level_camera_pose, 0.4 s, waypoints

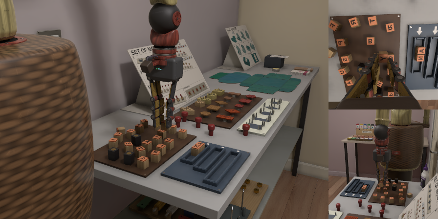R 1 315 845, 0 100 1, 86 1 -50, 19. Camera 395, 0 32 95, 100 -1 0
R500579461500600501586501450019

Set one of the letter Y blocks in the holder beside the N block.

R515580442499600500586500449011
